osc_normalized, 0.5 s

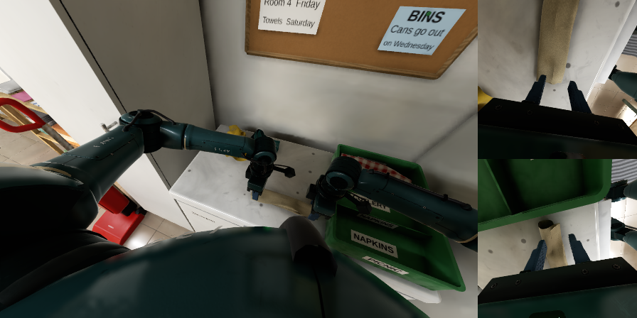R 396 -136 66, 3 -2 -100, -99 11 -3, 44. L 413 53 56, 1 -1 -100, -100 10 -1, 44. Base. Camera 103 24 581, 62 20 -75, 31 -95 0

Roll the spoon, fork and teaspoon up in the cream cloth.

[0.069, 0.055, 0.012, 0.021, 0.266, 0.000, 0.19, 0.072, -0.046, 0.020, 0.025, 0.251, 0.000, 0.19, 0.000, 0.000, 0.000]
